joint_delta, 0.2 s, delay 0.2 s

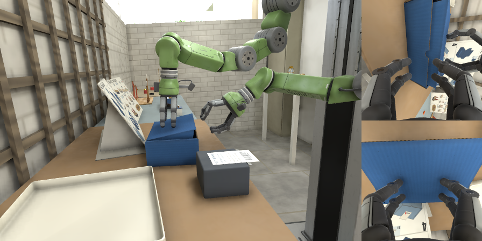R joints -22 19 36 51 133 128 71, 578 -4 919, 7 0 -100, 9 100 1, 76, tips 19 -46 146, 18 46 147, -18 46 147, -18 -46 147. L joints -53 -36 34 99 -24 -72 -103, 431 -13 897, 82 -7 -57, 57 -5 82, 44, tips 18 30 146, 18 -30 147, -18 -30 147, -18 30 146. Torso joints 760. Base. Camera 591 796 1112, -7 -97 -24, -100 8 -5

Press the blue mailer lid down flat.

R497493477510518467523499t500500500i500500500m500501500r500499500 L483441457546368569580501t500501500i500500499m500500499r500500500 B500500500
